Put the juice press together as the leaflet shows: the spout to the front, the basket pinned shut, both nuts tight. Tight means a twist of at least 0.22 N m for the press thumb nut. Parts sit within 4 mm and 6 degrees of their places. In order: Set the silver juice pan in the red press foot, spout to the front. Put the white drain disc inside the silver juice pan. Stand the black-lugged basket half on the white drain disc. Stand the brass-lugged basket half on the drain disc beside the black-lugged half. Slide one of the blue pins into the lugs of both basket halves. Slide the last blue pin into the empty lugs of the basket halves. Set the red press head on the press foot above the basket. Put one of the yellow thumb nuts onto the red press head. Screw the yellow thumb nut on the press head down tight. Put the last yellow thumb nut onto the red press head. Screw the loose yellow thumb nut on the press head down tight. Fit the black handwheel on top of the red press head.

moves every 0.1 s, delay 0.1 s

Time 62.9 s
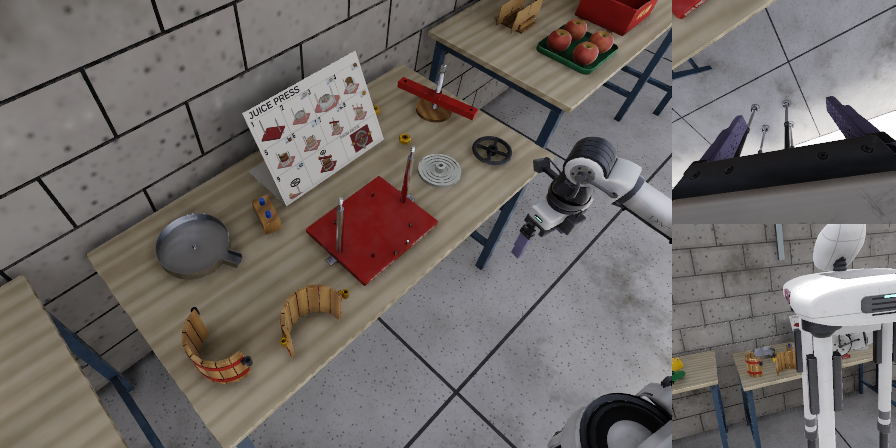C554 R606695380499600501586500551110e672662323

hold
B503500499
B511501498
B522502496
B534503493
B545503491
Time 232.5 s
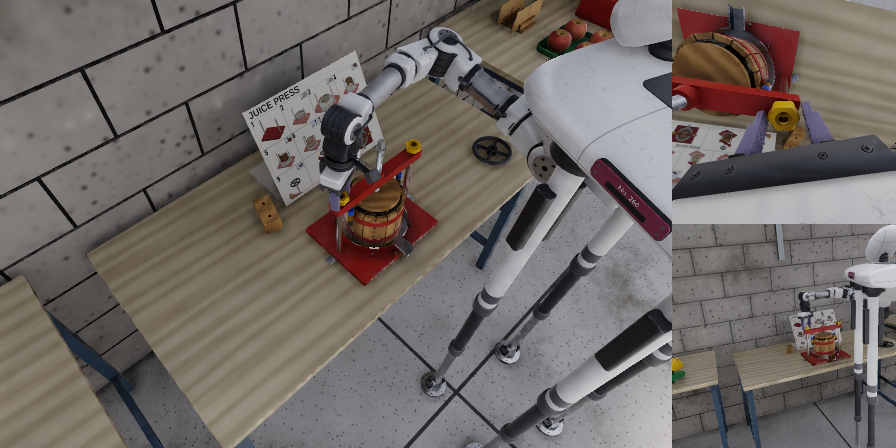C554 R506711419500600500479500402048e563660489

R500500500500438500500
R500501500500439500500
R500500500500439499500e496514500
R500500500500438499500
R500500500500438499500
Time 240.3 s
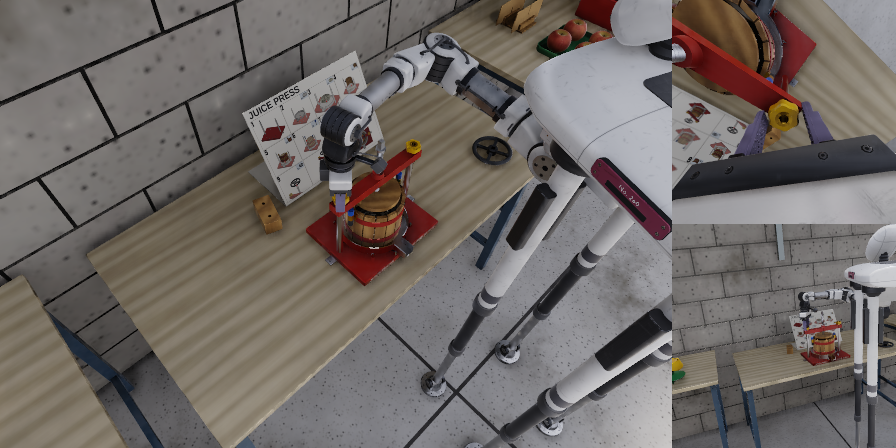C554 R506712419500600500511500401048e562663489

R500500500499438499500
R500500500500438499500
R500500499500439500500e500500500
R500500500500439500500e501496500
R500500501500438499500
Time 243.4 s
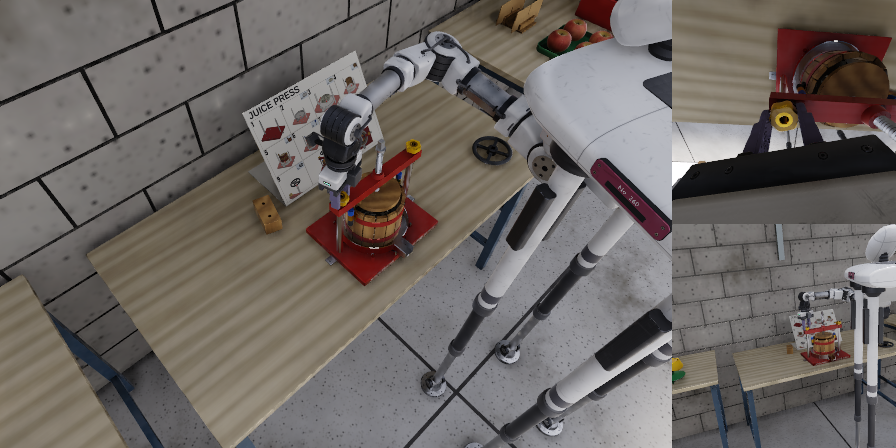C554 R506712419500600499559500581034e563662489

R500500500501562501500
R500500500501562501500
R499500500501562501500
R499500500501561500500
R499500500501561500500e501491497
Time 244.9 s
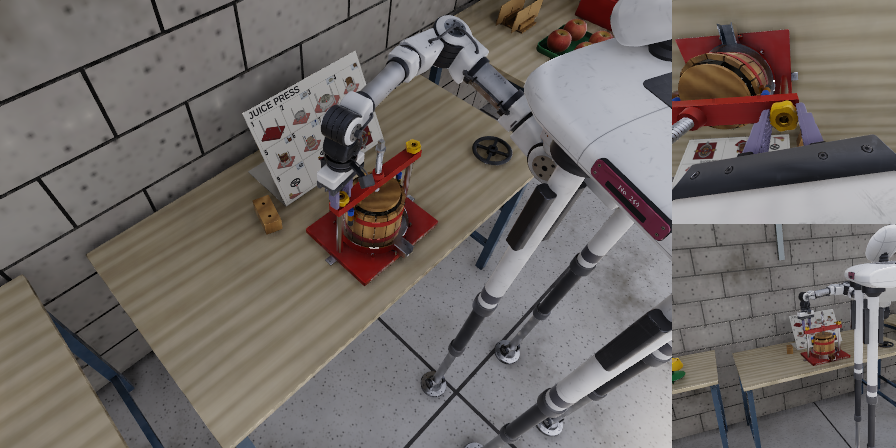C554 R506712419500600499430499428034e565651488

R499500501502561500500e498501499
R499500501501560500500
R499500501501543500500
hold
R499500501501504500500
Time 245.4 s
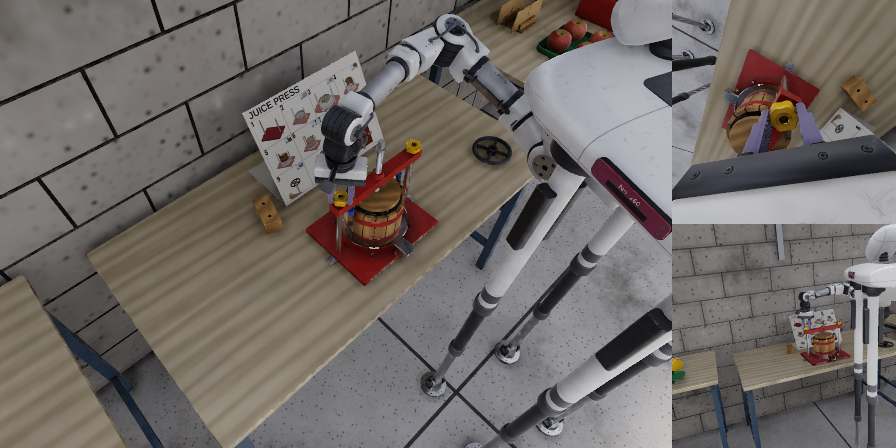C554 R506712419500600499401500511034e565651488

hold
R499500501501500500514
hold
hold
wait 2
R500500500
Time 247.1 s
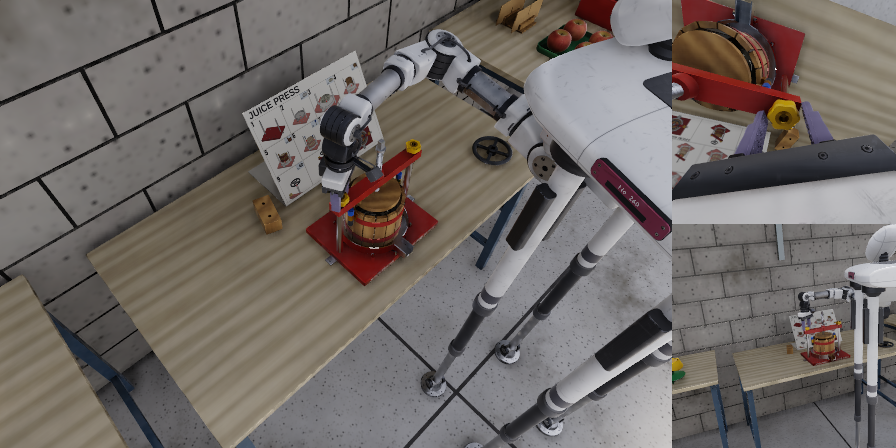C554 R506712419500600500479500402048e563660489

R500500500500438499500
R500500500500438499500
R500500500499438499500
R500500500499438499500
R500500500499439500500e500501500
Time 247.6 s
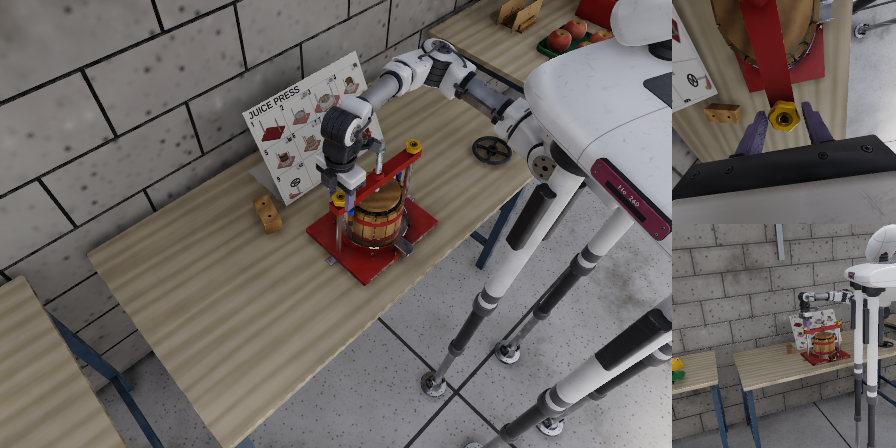C554 R506712419500600500577500436048e561666489

R500500500500439500500e501496500
R500500500500438500500
R500500499500438499500
R500500500500438499500e499503500
R500500500500439499500e502494501
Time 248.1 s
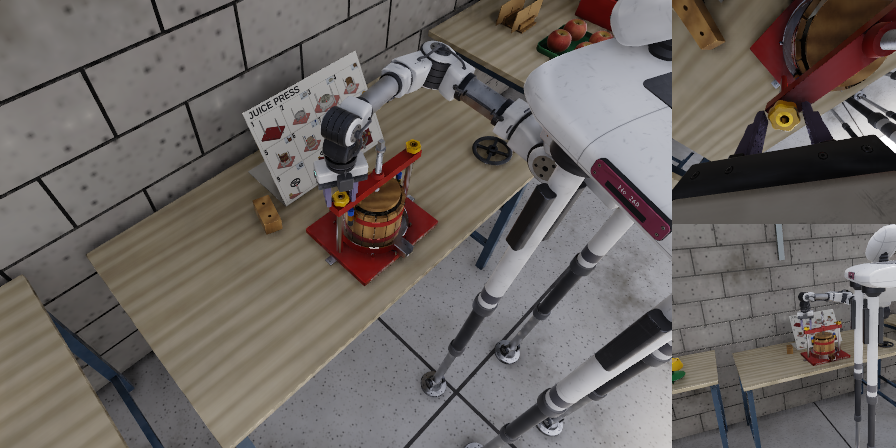C554 R506712419500600500592500539048e561668489

R500500500499439500500
R500500500499438499500
R500500500500438499500
R500500500500438500500e501495500
R500500500500440500500e502491500
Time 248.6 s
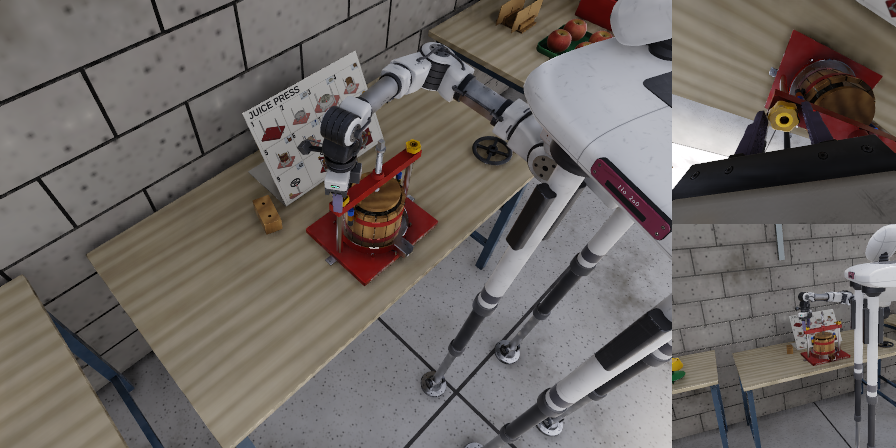C554 R506712419500600500508500600048e561668489

R500500501500458500500
R500500500500481500500
hold
hold
R500500500500501500460
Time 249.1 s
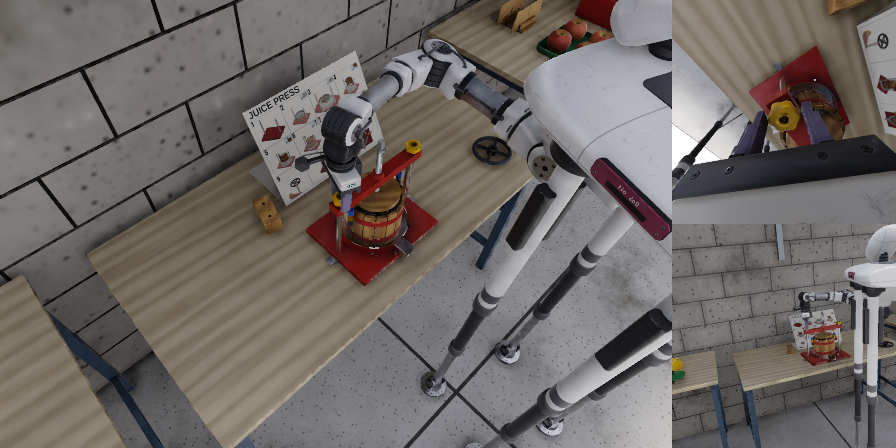C554 R506712419500600500460500592048e561667489

R500500500500500500460
R500500500500500500460
hold
R500500500500500500460
hold
R500500500500502500500
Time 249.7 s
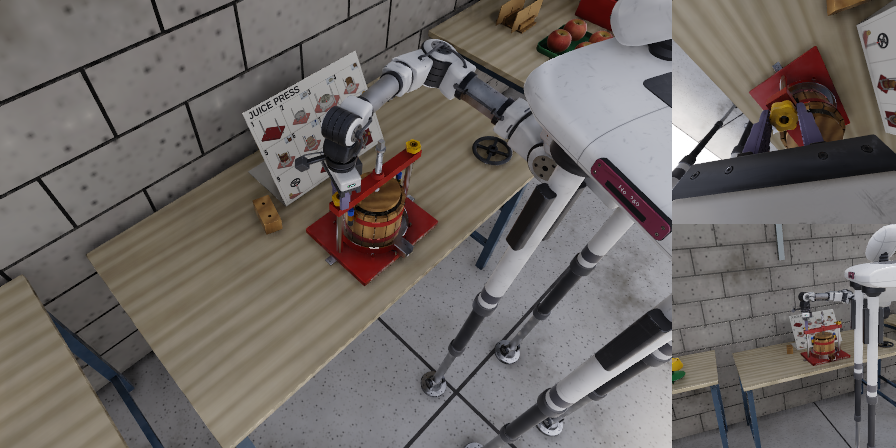C554 R506712419500600500460500592034e561667489

R500500500500518500500
R500500500500539500500
R500500500500552500500
R500500500500556500500
R500500500500556501500
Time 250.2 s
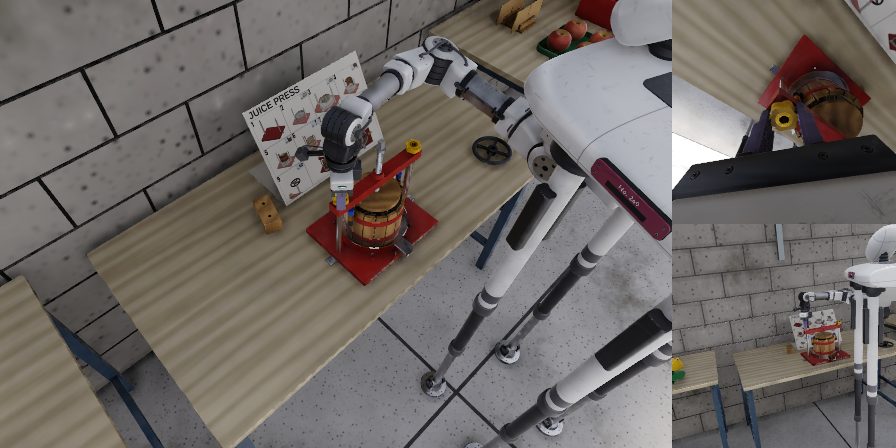C554 R506712419500600500505500600034e562664489

R500500500500556501500
R500500500501556501500
R500500500501556501500
R499500500501556501500
R499500500501556501500
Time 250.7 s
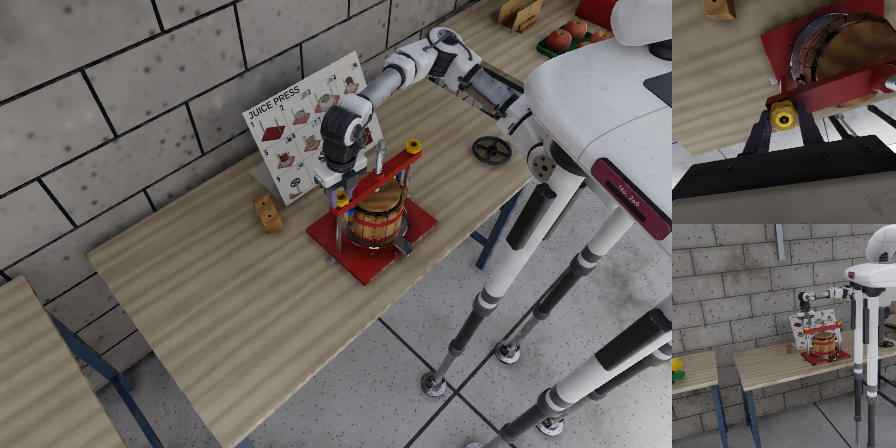C554 R506712419500600499586500551034e563658489

R499500500501557501500
R499500500501557501500
R499500500501556501500e502490497
R499500500501556500500e499499499
R499500500501556500500
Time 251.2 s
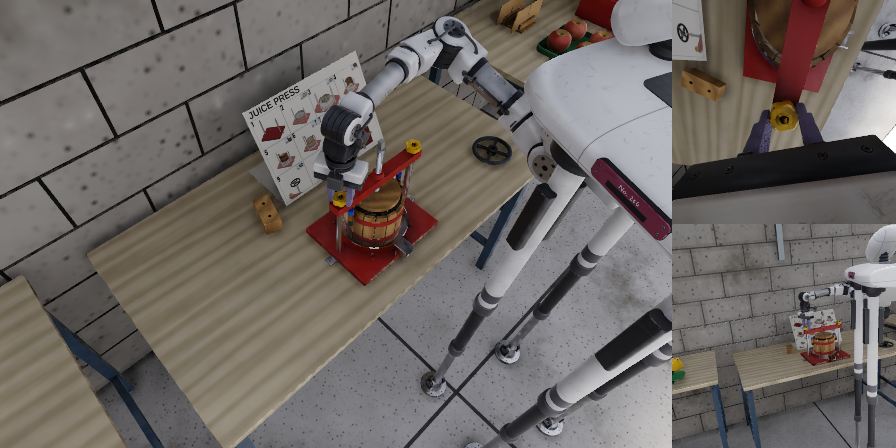C554 R506712419500600499589499455034e565652488

R499500500501556500500e500497499
R499500500501556500500e499501499
R499500500501556500500e499499498
R499500500502556500500e498502499
R499500500502556500500e497504499
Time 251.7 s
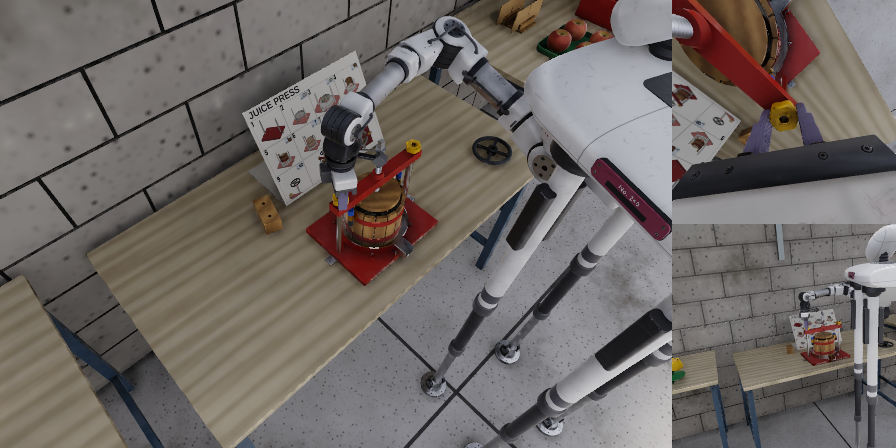C554 R506712419500600499512499401034e565652488

R499500500501547500500
R499500501501534500500
R499500501501523500500
R499500501501518500500
R499500500501515500500e498501499
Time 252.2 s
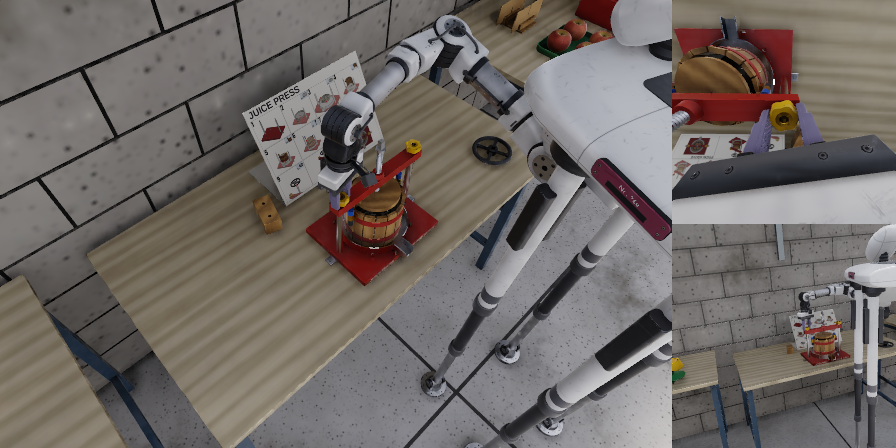C554 R506712419500600499443499418034e565651488

R499500500501513500500e496510501
R499500500501508500500
R499500500501504500500
hold
hold
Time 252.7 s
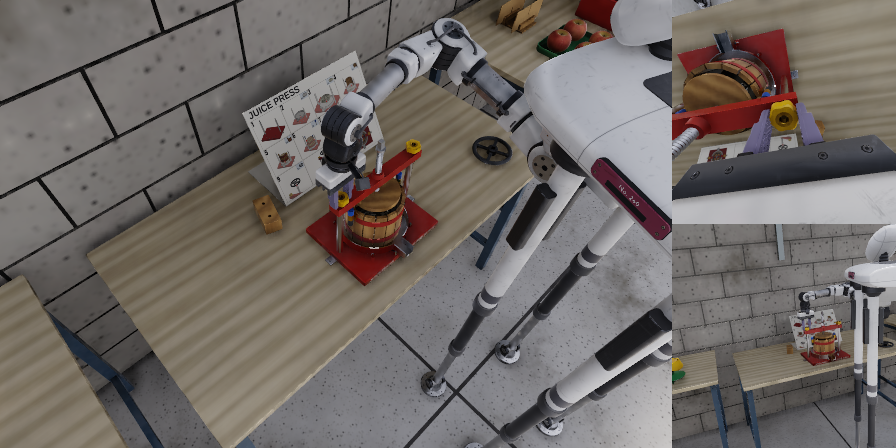C554 R506712419500600499429499429034e565653488

hold
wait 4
R499500500501504500500
R499500500501507500500
hold
hold
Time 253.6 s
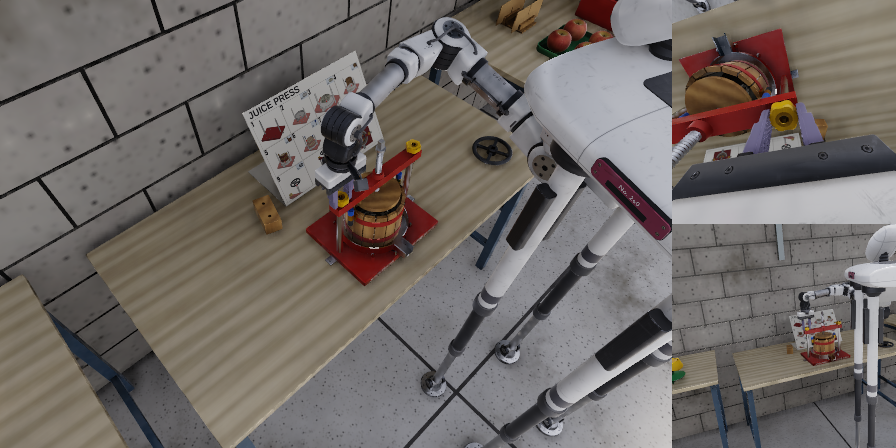C554 R506712419500600499426500433034e565653488

hold
hold
hold
R500500500500500500500
hold
hold
hold
R500500500500500500520
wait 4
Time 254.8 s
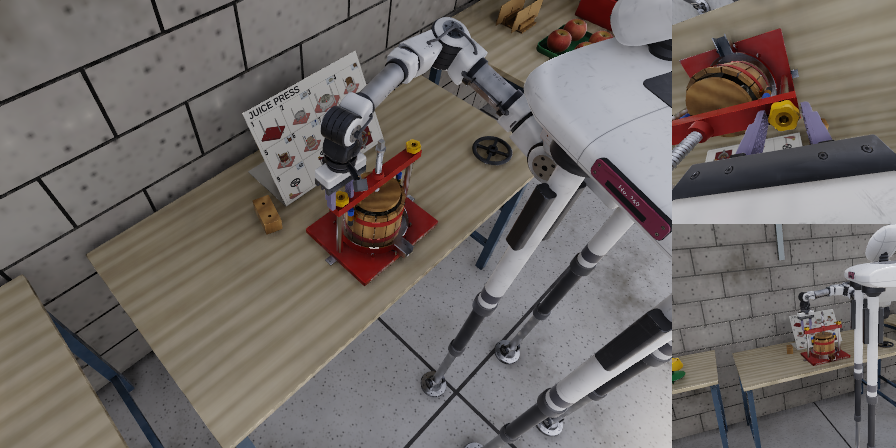C554 R506712419500600499425500433053e565653488

hold
R500499500
R500495500500501500500
R499489500
R499481500
R501473502500498500500
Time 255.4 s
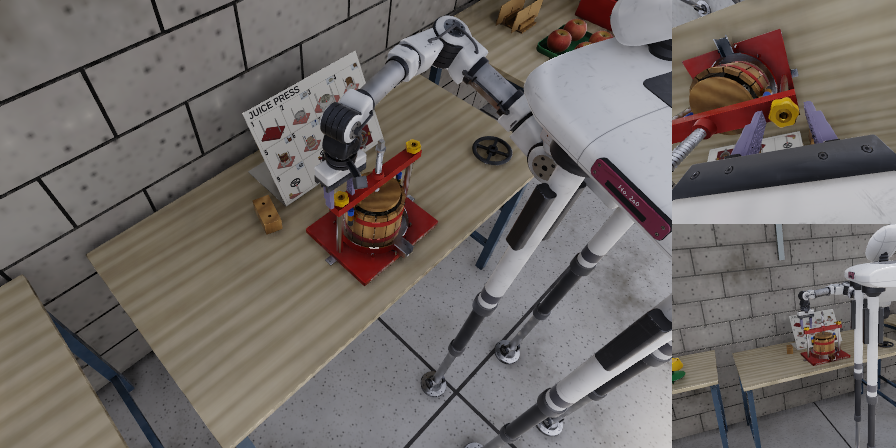C554 R506709419500600499425500434054e565652488

R504467507500496500500
R507467517500494500500
R511472529500492500500
R516480541500490500500
R522490553500489499500
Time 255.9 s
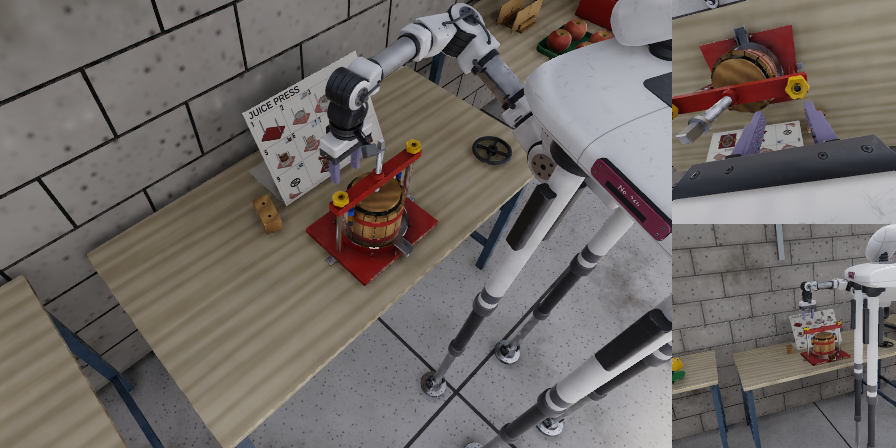C554 R509694428500600500432500427054e571646490

R525497560500489499500e543512533
R525500563500489499500e544516531
R525500562500489500500
R525500562500489500500
R527501562501489499500
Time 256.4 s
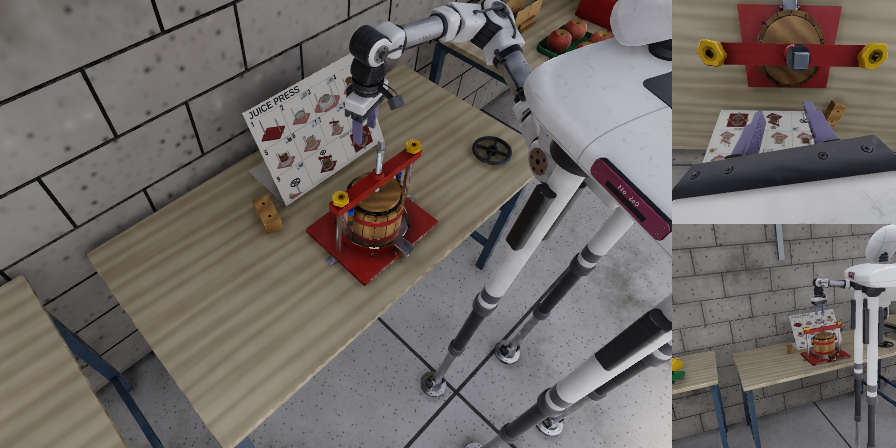C554 R523692462500600499449499414054e598653508

R527502560501489499500e549500512
R530505555500489500500e550500509
R536510547500489500500e551509509
R543518537500489500500e555507505
R549525528501489499500e559506501
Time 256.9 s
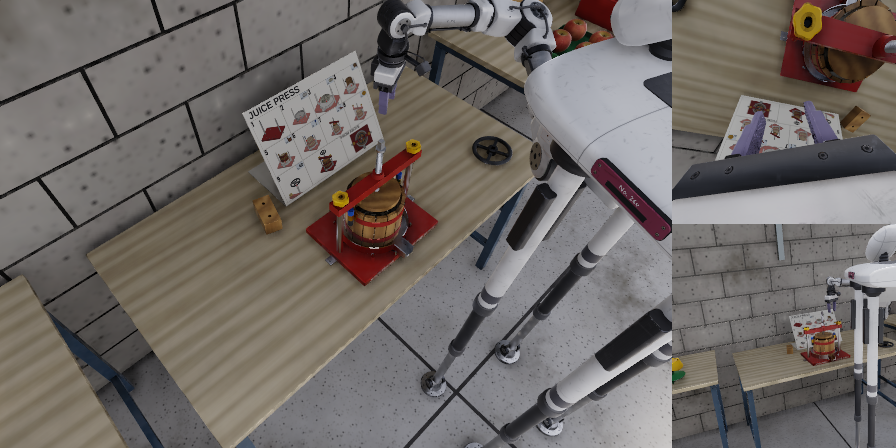C554 R537695486500600500465500406054e619655513

R553529521500489499500e559512498
R555532517500489500500e560524496
R556534517500489500500e561529492
R557533516500489499500
R557533516500489499500
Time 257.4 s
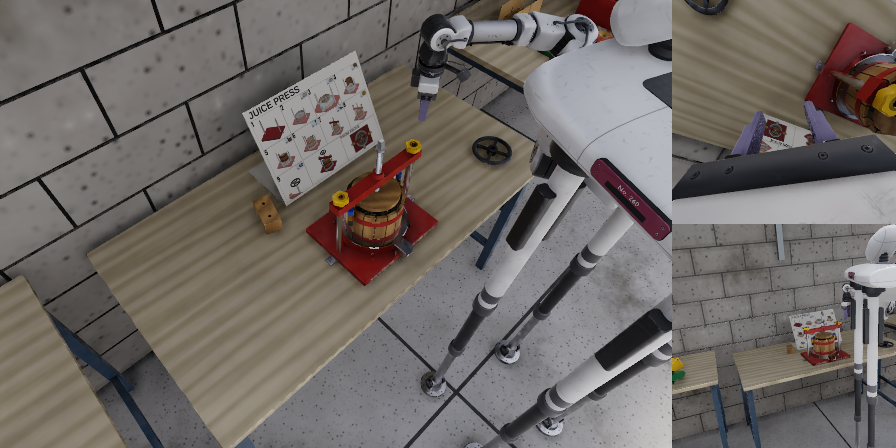C554 R565711497500600500484500401054e650664512

R557533516500489500500
R557533516499489500500
R557533516499489499500
R556533516500489499500
R556533515500489500500
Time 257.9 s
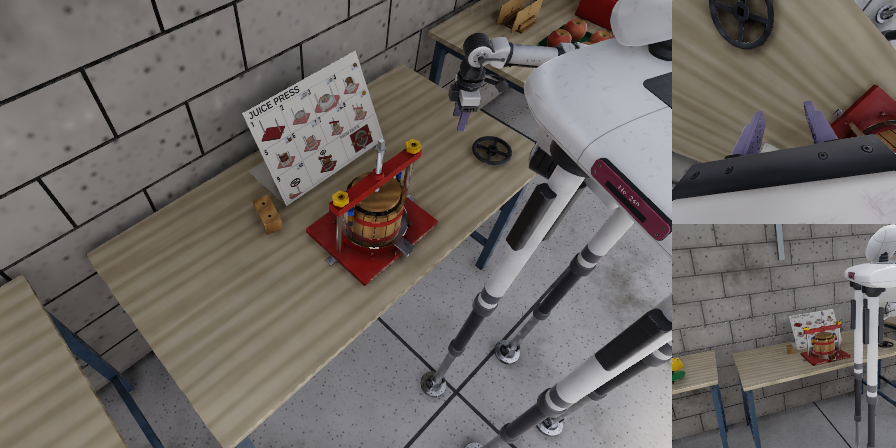C554 R594728506500600500504500400054e681679498

R557533515500489500500e542522453
R557533516500489499500e537520453
R553532515500489499500
R546532513500491500500
R537530510500493500500
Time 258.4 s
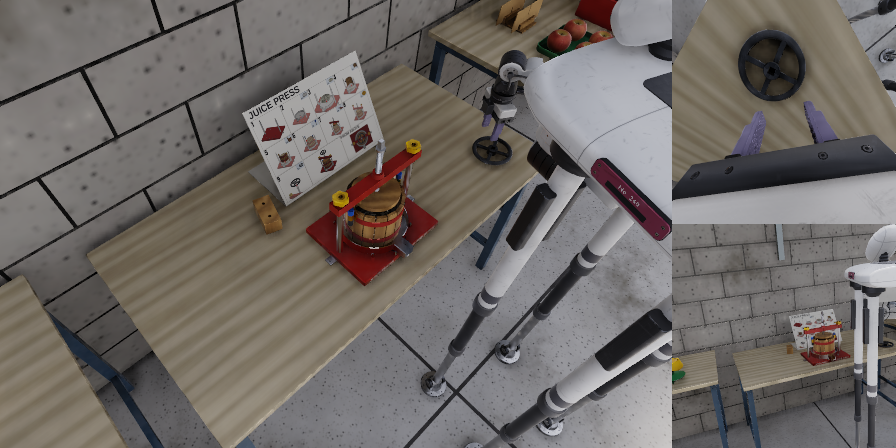C554 R622745514500600500523500403054e701689475

R525526507500495500500
R514520504500497499500
R506513502
R501507500
R499503500
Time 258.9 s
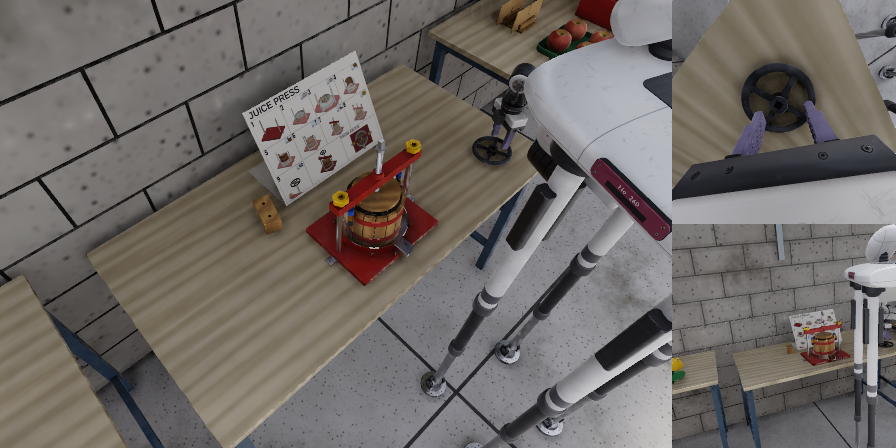C554 R631756517500600500529500404054e706693466

R499501500
hold
hold
R499503501
R498508503500499500500
R496515504
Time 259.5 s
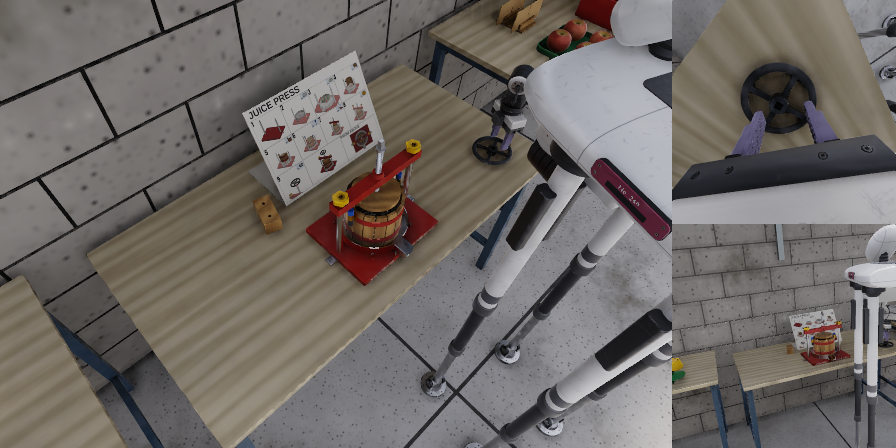C554 R631757517500600500529500404054e705694466

R496519505500499500500e496513504
R497521504
R498521502
R499516501
R500510500
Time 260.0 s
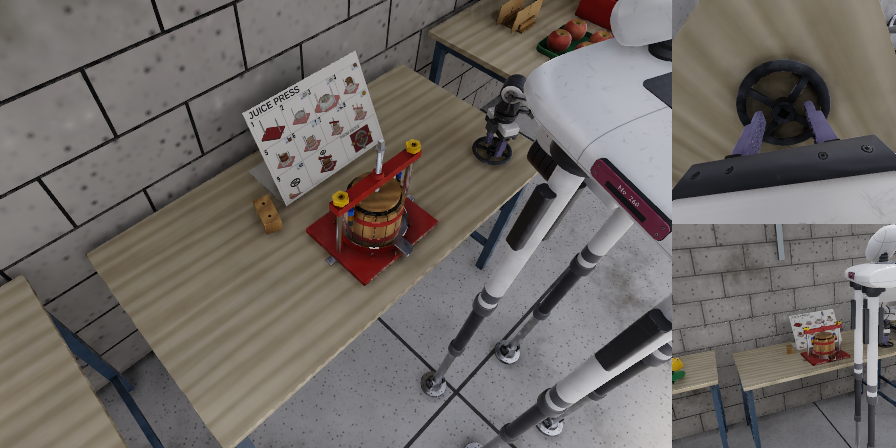C554 R629767519500600500530500405054e703699468

R500504500
R500502500
hold
R500500500
R500500500500500500460
R500500500500500500460
R500500500500500500460
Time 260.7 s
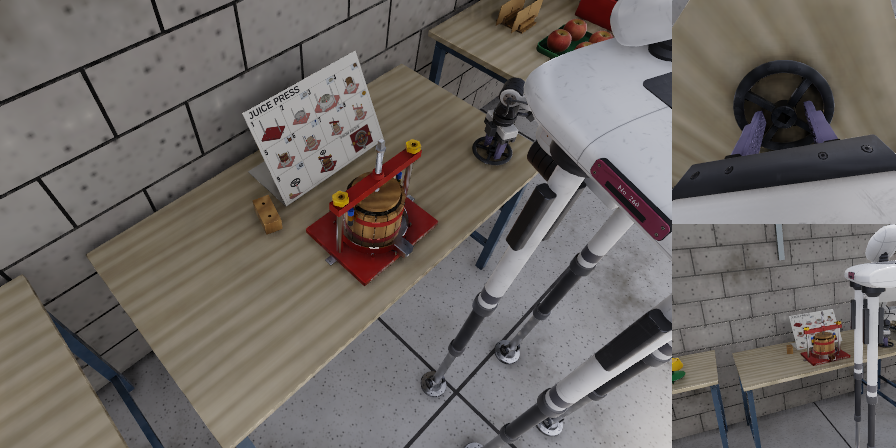C554 R629769519500600500530500405054e703700468

hold
R500500500500500500460
hold
R500499500
R500496500
R499491500
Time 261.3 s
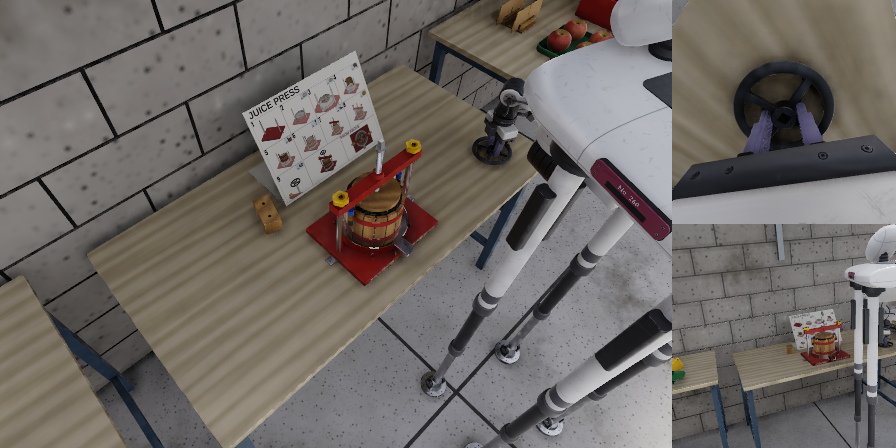C554 R629769519500600500530500405034e703700468

R497483498
R493474494
R486464489500502500500e499489506
R479456484500503501500
R473451479500503500500
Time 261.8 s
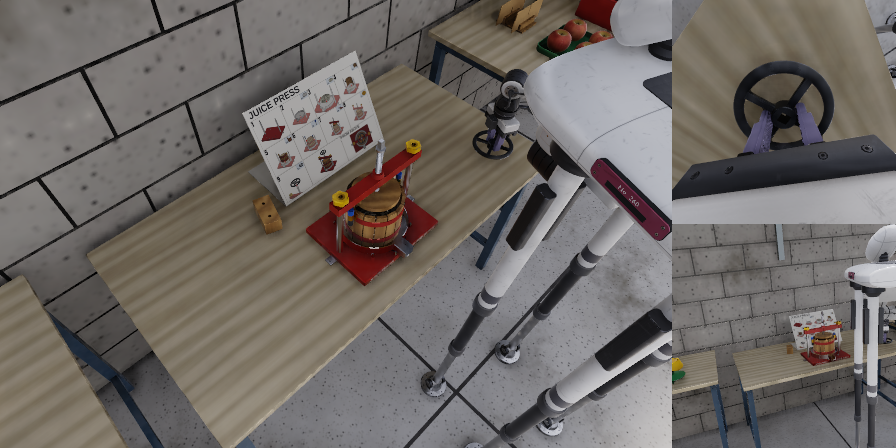C554 R626758516500600500529500404033e703696469

R469449476500503500500
R466448474500504500500
R465448473499504500500
R465448473499504500500
R465448473500504501500e478449525
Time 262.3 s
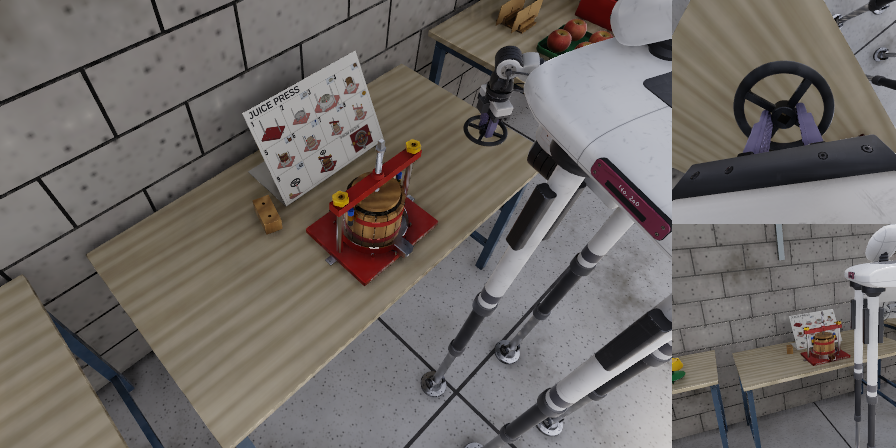C554 R611733504500600501523501403033e697684481

R465448473500504501500e474445523
R466447473500504500500
R465447474499504500500
R465448474499504501500
R465447473499504501500
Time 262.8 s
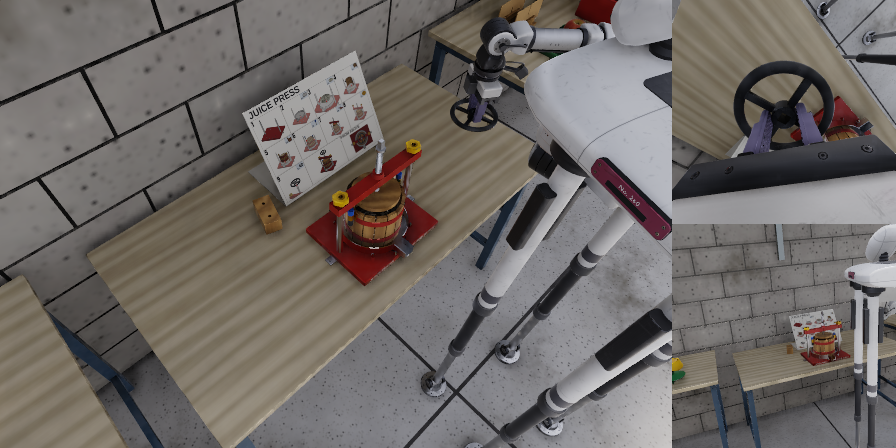C554 R594706490500600501516501401033e683660493

R465448473500504501500e457464514
R464450472500504500500
R463454471500504500500e453463506
R460461469500504500500e447471509
R457471466500504501500e439485515
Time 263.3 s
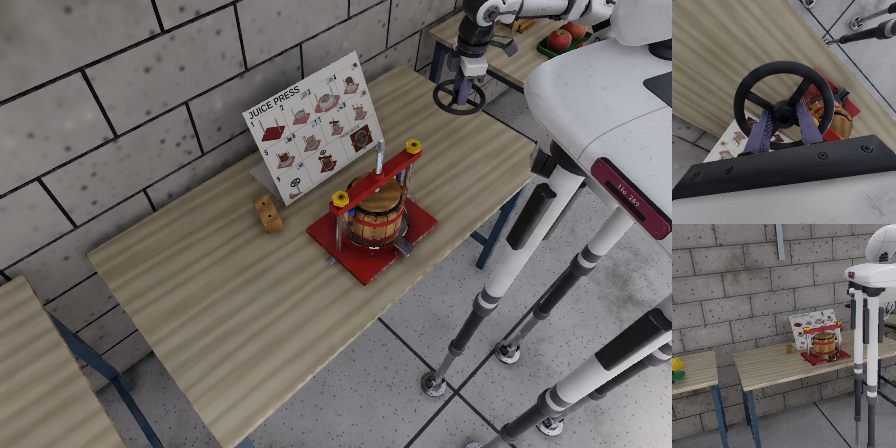C554 R574678474500600501508501400033e655637500

R452484463499504501500e427498520
R449493460499504500500e422500514
R448498459500504500500e419501506
R448500458501504501500e421503499
R453503462500504501500e430505495
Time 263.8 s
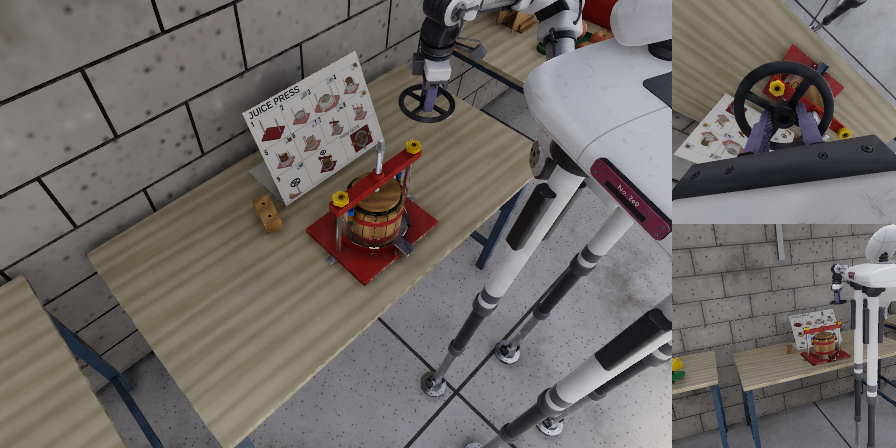C554 R552672456501600500502500400033e624636505

R460507468500503501500e445502490
R471510477500502501500e460506492
R481511485500501501500e471513497
R490510494e483513501
R496508499
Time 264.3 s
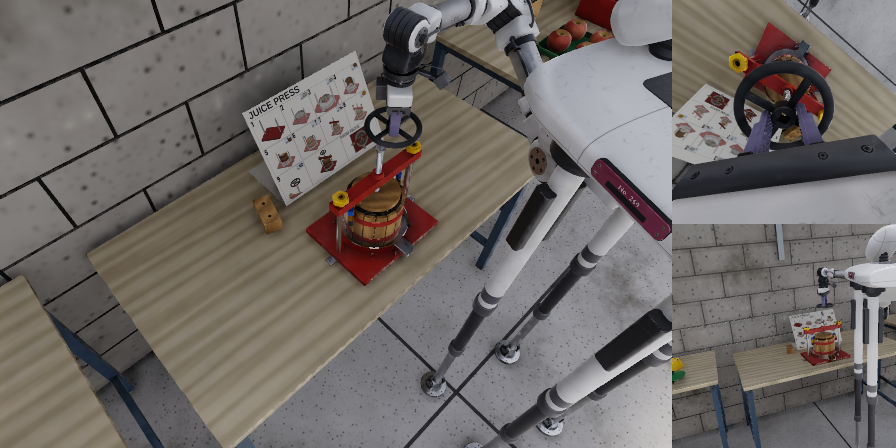C554 R534675441500600500497500400033e597639501

R500505500
hold
hold
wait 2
R499500501
R497501501
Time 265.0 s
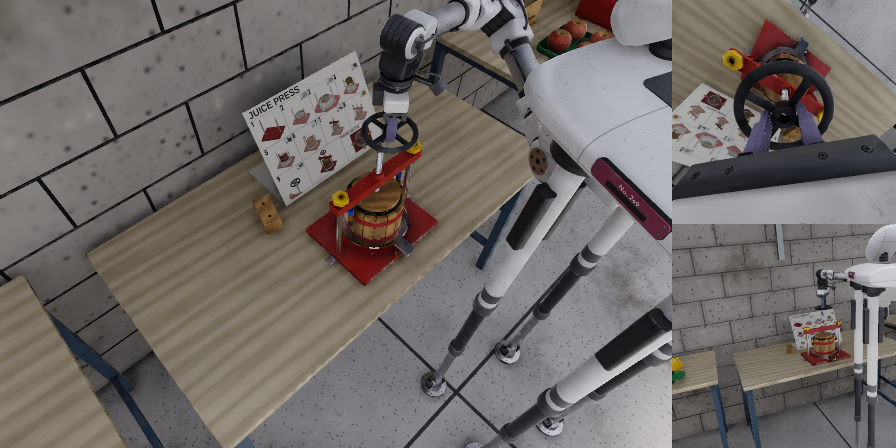C554 R533678440499600500497500400033e595641502

R495503501
R495503501
R495503501
R495503501500501500500
R496504501
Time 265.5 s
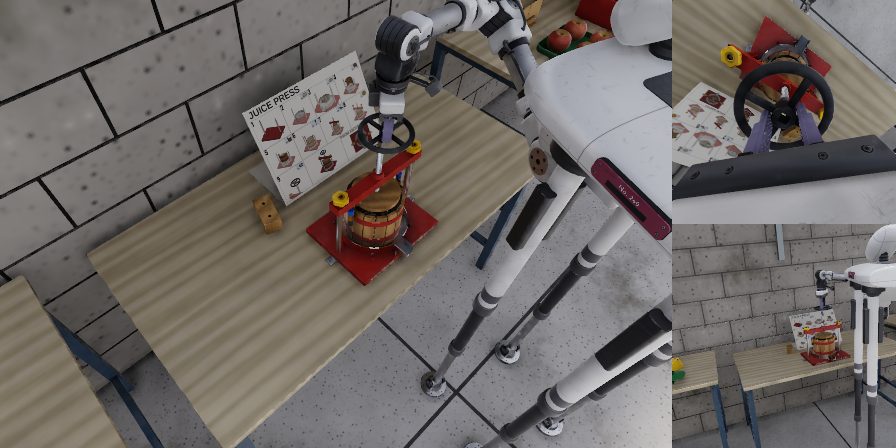C554 R531679441500600500497500400033e594642502

R497505501
R498505501
R498505500
R499505500
R500506500
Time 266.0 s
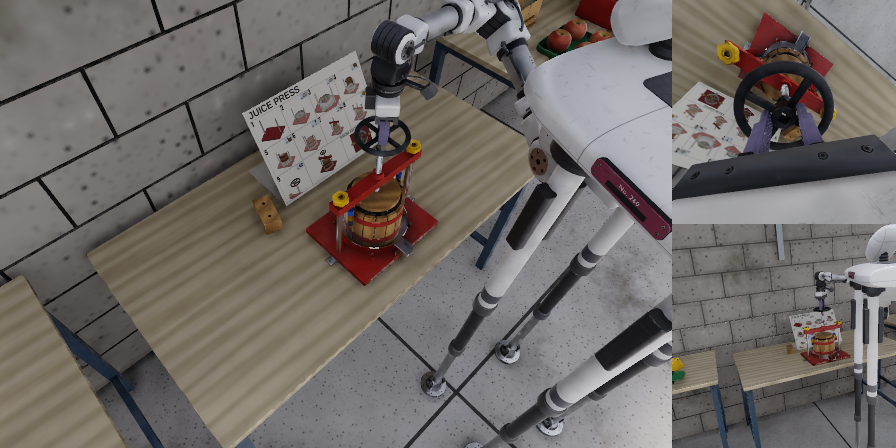C554 R529681441500600500496500400033e593642502

R500506500
R500506500
R500506500
R500505500
R500505500
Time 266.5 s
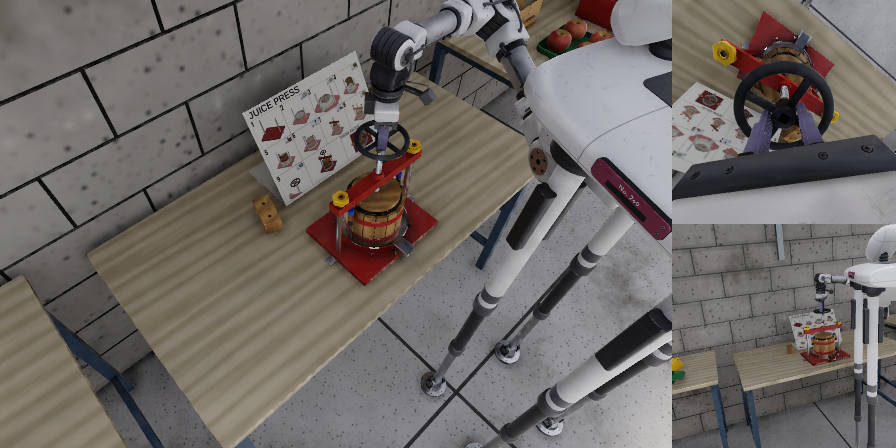C554 R529685441500600500496500400033e593644503

R500506500
R500506500
R501506500
R501505500
R500503500
